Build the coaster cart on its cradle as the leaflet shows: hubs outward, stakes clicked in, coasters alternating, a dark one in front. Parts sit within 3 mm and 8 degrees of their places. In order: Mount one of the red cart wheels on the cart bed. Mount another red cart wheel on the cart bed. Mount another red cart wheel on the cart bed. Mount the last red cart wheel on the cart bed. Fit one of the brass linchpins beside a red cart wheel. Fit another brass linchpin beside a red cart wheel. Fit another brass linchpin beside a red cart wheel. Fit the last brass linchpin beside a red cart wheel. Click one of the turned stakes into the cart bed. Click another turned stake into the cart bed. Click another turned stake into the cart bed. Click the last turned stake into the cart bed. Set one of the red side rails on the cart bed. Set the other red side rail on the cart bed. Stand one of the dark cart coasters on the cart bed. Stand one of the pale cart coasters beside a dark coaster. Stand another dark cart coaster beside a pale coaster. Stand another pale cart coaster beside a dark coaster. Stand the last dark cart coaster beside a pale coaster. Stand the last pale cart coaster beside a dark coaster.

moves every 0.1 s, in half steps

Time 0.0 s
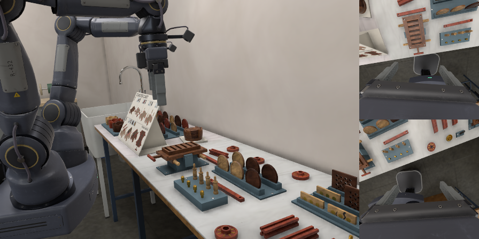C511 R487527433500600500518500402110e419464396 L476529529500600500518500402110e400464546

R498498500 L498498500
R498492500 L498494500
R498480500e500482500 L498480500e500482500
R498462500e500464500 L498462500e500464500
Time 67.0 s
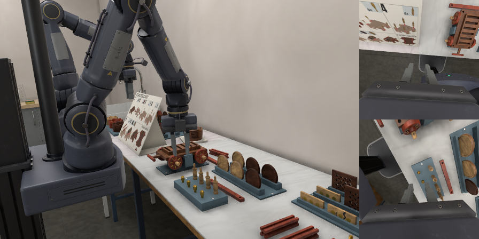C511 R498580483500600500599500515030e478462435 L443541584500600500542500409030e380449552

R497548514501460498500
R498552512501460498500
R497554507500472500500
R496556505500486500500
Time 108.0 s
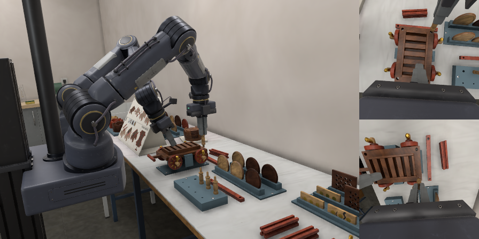C511 R520578539500600500591500542005e501485472 L490586534537591517542500409000e448485583

R501514498 L498516499
R499512497 L498512499
R496512499 L498510499
R498514499 L498508499
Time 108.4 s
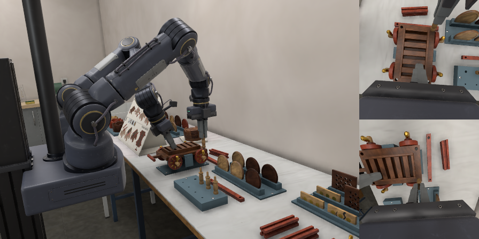C511 R521581539500600500591500542005e502486472 L490588534537591517542500409000e449487583

R498516499
R500516500
R498516499
R498520499
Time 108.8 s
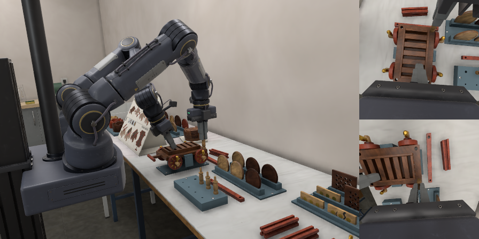C511 R521583539500600500591500542005e502487473 L490588534538591517542500409000e450487583

hold
R499518497
R499510497
R499500497
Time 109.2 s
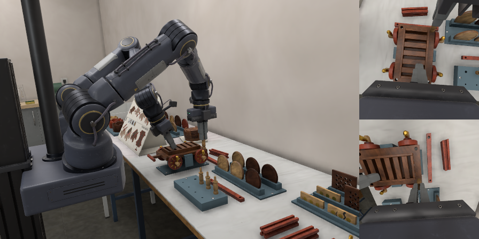C511 R521583539500600500591500542005e502487473 L490588534538591517542500409000e450487583

R499496497
R498492499
R498490499
hold
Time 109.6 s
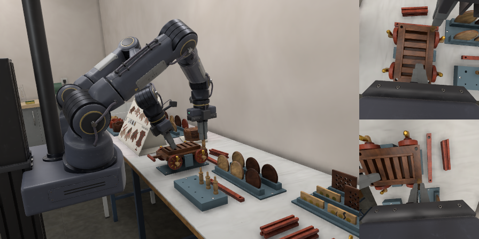C511 R520583539500600500591500542005e502487473 L490588534537591517542500409000e449487583

hold
hold
hold
R501496498500500500517
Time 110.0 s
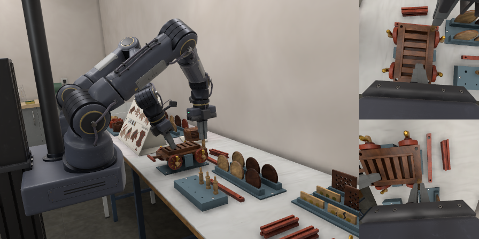C511 R520583539500600500591500542005e502486473 L490588534537591517542500409000e449487583

hold
hold
hold
R498496499
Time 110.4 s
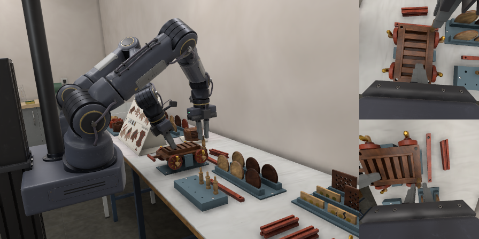C511 R521582539500600500591500542023e502486472 L490588534537591517542500409000e449487583

hold
R496498499
R498488499
R499472497
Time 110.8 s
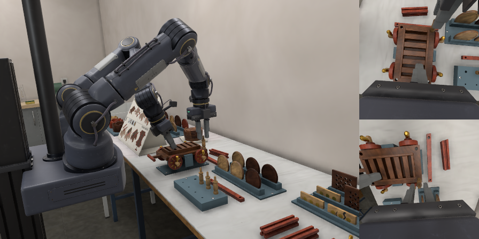C511 R521581539500600500591500542022e502486472 L490588534537591517542500409000e449487583

R497454486
R494446466
R492466437
R487492410
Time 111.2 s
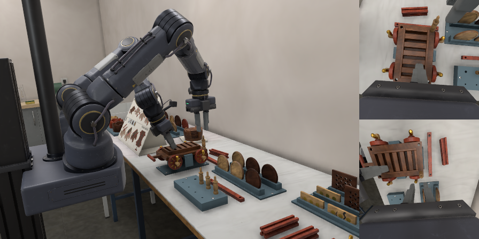C511 R520573533501600500591499542022e499480465 L490588534537591517542500409000e449487583

R485510394
R485512394
R485512394
R485512392
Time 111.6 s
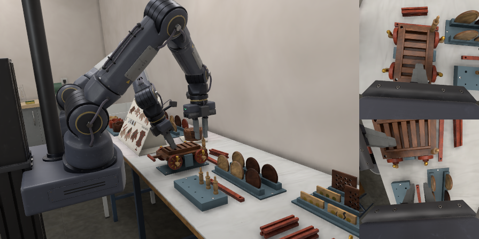C511 R517575514501600500591499542022e494473450 L490588534537591517542500409000e449487583

R485512394
R486516396e472484434
R485524398
R486534407
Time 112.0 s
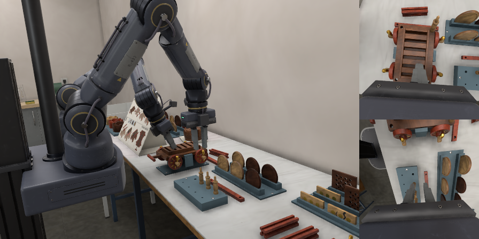C511 R514579490500600500591499542022e488469436 L490588534537591517542500409000e449487583

R489544432
R493548463
R496534488
hold
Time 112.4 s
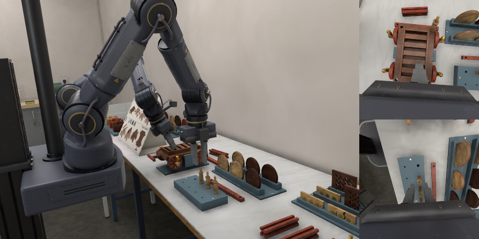C511 R513587480500600500591500542022e489471433 L490588534537591517542500409000e449487583

R498500499
hold
R498502499
R499514502
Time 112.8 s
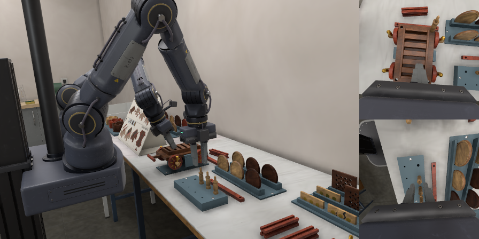C511 R513588480500600500591500542022e489471434 L490588534537591517542500409000e449487583

R499530502
R499532502
R498528499
R498514499
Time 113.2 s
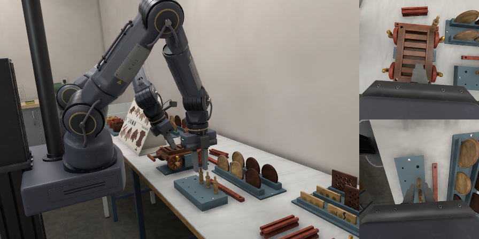C511 R513594481500600500591500542022e493474436 L490588534537591517542500409000e449487583

hold
hold
hold
R498498499500500500478
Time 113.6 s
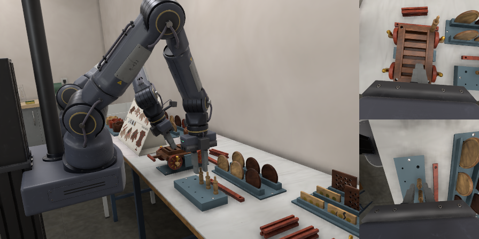C511 R513594481500600500591500542022e493474436 L490588534537591517542500409000e449487583

hold
hold
hold
hold
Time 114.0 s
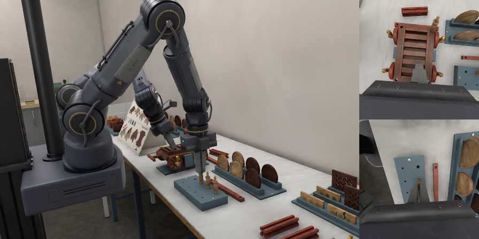C511 R513594480500600500591500542006e493474436 L490588534537591517542500409000e449487583

hold
R500486500
R500462500
R499438513
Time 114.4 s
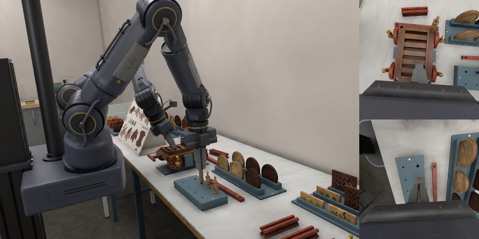C511 R513590480500600500591500542005e491473435 L490588534537591517542500409000e449487583

R495424535
R496428567
R494448594
R495466609
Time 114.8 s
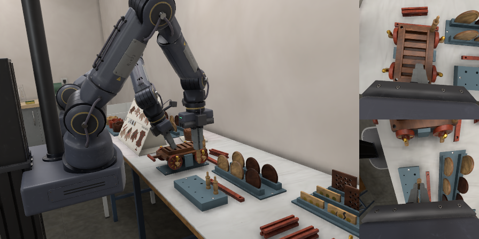C511 R512577495500600500591500542005e488469438 L490588534537591517542500409000e449487583

R495470616
R497472616
R494476617
R495482616e529530577
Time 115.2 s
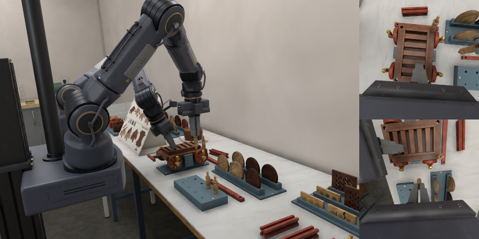C511 R512572519500600499591500542005e493472453 L490588534537591517542500409000e449487583

R495488616
R496492618
R495496616
R495502616
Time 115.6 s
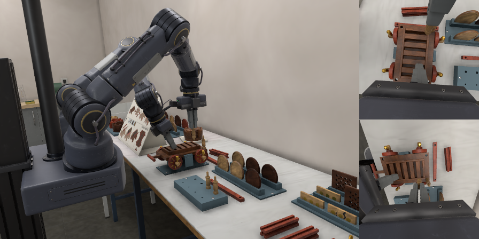C511 R511571543500600499591500542005e497479471 L490588534537591517542500409000e450487583

R495512616
R496526597
R498540561
R500538528
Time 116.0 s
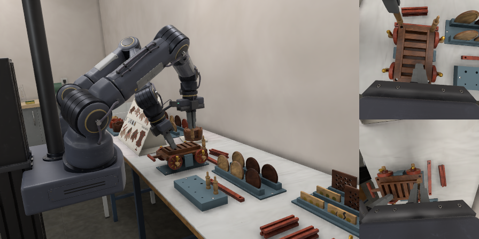C511 R510577560500600499591500542005e496489488 L490588534537591517542500409000e450487583

hold
R500504500
hold
hold
hold
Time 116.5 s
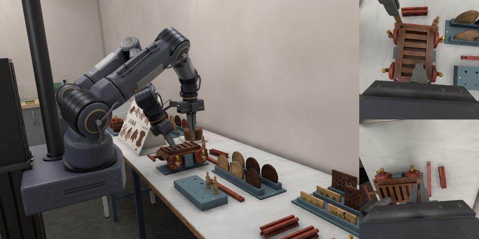C511 R511578561500600500591500542005e497490490 L490588534537591517542500409000e450487583

R499504497
R499510497
R499514497
R500512500
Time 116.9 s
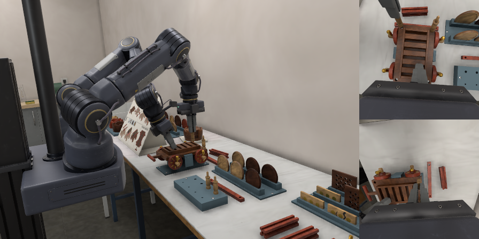C511 R511580561500600500591500542005e497491490 L490588534537591517542500409000e450487583

R500512500
R498514499
R499516497
R499516497
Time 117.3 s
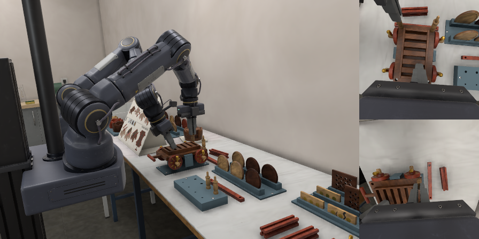C511 R511583561500600500591500542005e497492491 L490588534537591517542500409000e450487583

R499518497
R499522497
R499524497
R498520499
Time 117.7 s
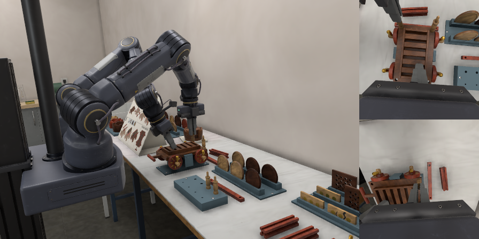C511 R511583561500600500591500542005e498492491 L490588534538591517542500409000e450487583

R498512499
R498502499
R499498497
R498494499
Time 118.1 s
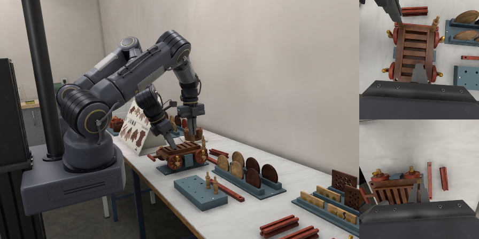C511 R511583561500600500591500542005e497492491 L490588534537591517542500409000e449487583

R498492499
hold
hold
hold
R500496500500500500517
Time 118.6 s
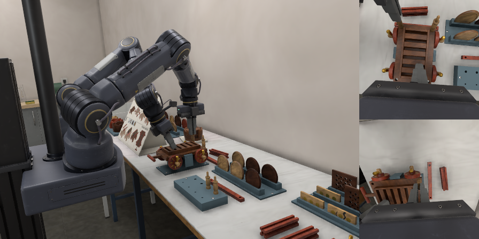C511 R510583561500600500591500542005e497492490 L490588534537591517542500409000e449487583

hold
hold
hold
R497496497
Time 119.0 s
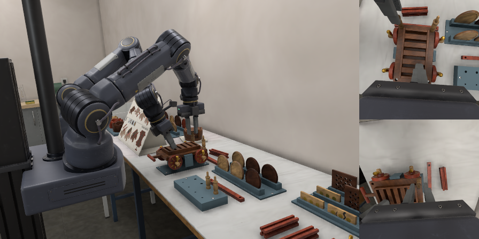C511 R511582561500600500591500542022e497492490 L490588534537591517542500409000e450487583

R499484497
R500470496
R500452478
R501446453e502464449
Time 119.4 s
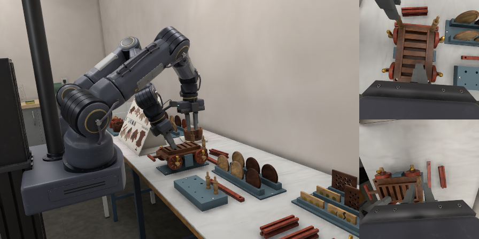C511 R511577560500600500591500542022e496489488 L490588534537591517542500409000e450487583

R504460420
R507486396
R509500381
R509506381
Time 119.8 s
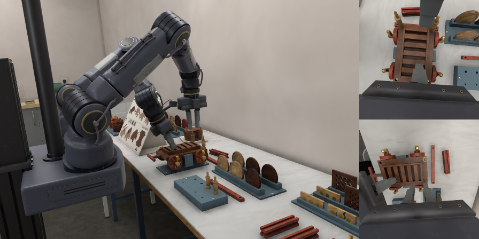C511 R512572541501600500591499542022e497480471 L490588534537591517542500409000e449487583

R507508385
R507510385
R508510383
R507510385
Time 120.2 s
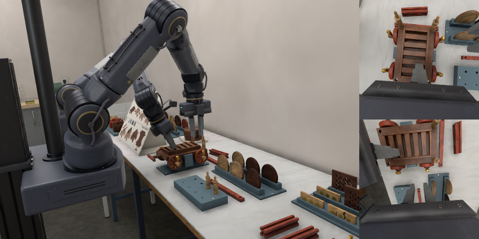C511 R514574517500600500591499542022e494473453 L490588534537591517542500409000e449487583

R506510387
R508510388e475486424
R509510386
R507512385
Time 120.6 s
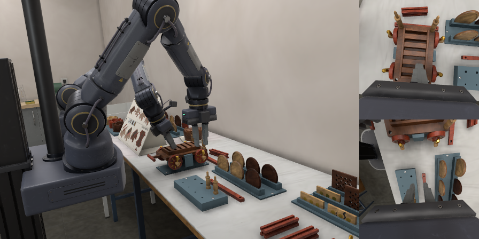C511 R516576493500600500591500542022e489470437 L491588534537591517542500409000e449487583

R506520387
R507530396
R505544425
R502552454
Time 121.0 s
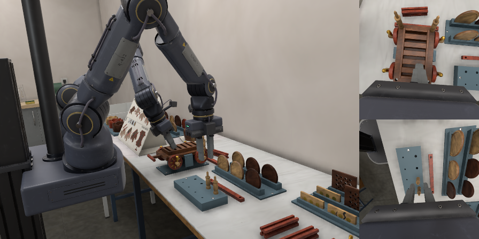C511 R517583473500600500591500542022e484469428 L490588534537591517542500409000e449487583

R500538483
hold
hold
R497498501
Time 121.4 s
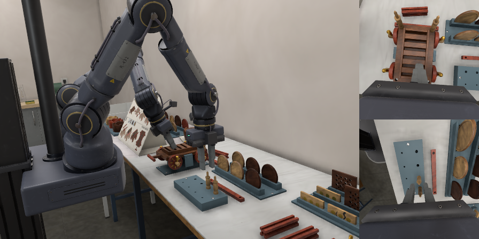C511 R518587470500600500591500542022e487471428 L491588534537591517542500409000e449487583

hold
hold
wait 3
R499516502
R499532502
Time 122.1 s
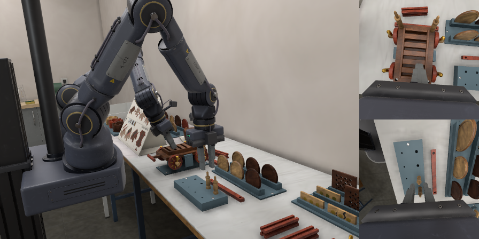C511 R518589470500600500591500542022e487471428 L491588534537591517542500409000e449487583

R497536501
R498526499
R498514499
hold
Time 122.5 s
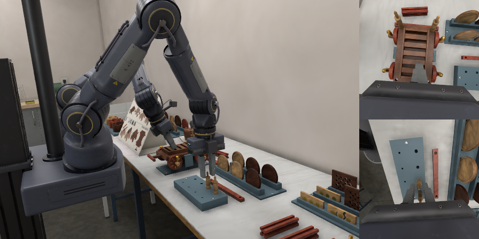C511 R518595471500600500591500542022e491474430 L491588534537591517542500409000e449487583

hold
hold
R498498499500500500478
hold
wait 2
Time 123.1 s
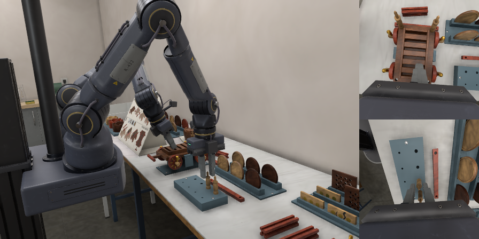C511 R518595471500600500591500542014e491474430 L491588534537591517542500409000e449487583

hold
hold
L498492499
L498466499
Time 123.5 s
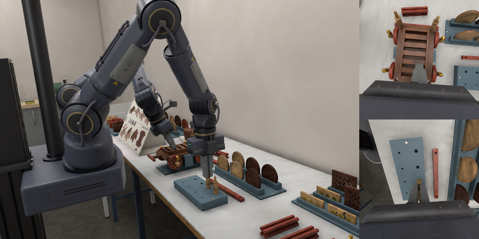C511 R518595471500600500591500542005e491474430 L490588534537591517542500409000e449487583

L502436501501506496500
L507420503505514491500
R497486501 L518422509508524486500e448460514
R497464501 L531432514508530484500e452472520
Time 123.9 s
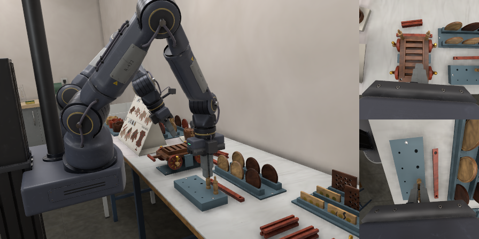C511 R518594470500600500591500542005e491474429 L493574535543589516533501406000e440478584

R492442510 L542438518508534484500e453478523
R483426523 L547436518509536486500e452480520
R469428548 L552430522509538488500e450484524
R455448573 L555428525507540494500e454492525
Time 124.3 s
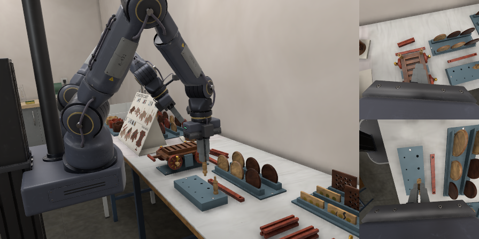C511 R515581475500600500591500542005e483467429 L502561538555583509509504401000e430474589

R446466591 L561430532505540498500e465502532
R443476594 L566434536503540503500e482520536
R441476593 L570442541501540509500e504540540
R441478595 L574450547496538516500e528558540
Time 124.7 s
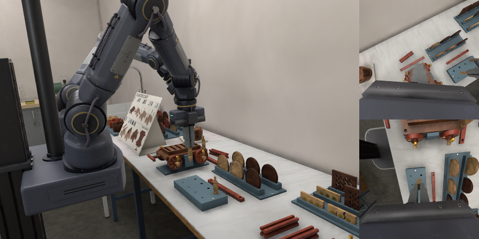C511 R504575494500600500591500542005e483465438 L516547546553584495481506402000e426477596

R443480594 L561478547493534519500e542570535
R442484596 L545514539489530524500
R441488595 L516546521486526527500
R441492593 L482562497484522526500
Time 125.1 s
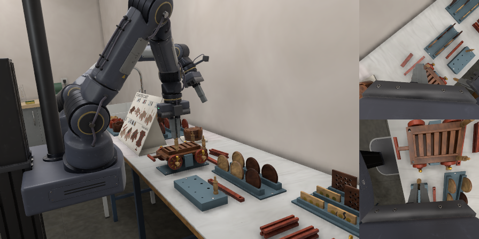C511 R492571514500600500591500542005e486466451 L526548553536591478461493408000e435492602

R441496593 L460568481481520527500
R440498597 L454566474479518528500
R443506594e508524586 L458560476477514528500e521564517
R444514592e505530589 L461556474477514528500e522568515
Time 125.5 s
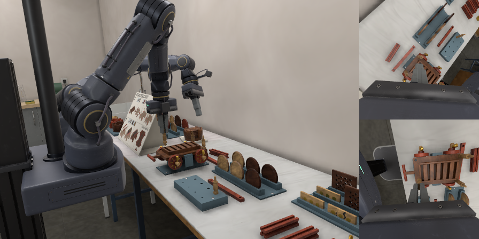C511 R482571531500600500591500542005e487469468 L519560550517591463453475415000e439503606

R453526574 L464554478474512529500
R470536544 L468550482472510528500
R487534518 L473550481472508528500
R496520505 L477552483473506526500
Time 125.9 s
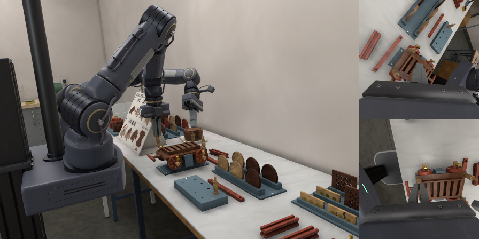C511 R474578544500600500591500542005e488475481 L511573546493583444455447428000e443517607

L482554487480504520500
L489556494489502511500
L495546496
hold
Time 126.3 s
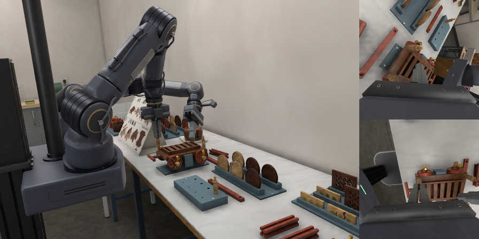C511 R474579545500600500591500542005e488475482 L509584544484575436459436435000e445527607

L499506497
L499498497
hold
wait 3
R497498497
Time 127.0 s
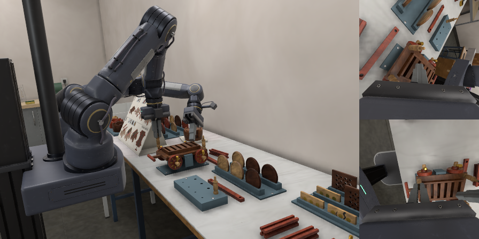C511 R474579544500600500591500542005e488475482 L509584544484576437459437434000e445527607

hold
R499498497
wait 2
R499506497 L499506497
R498512499 L497512497e499520502
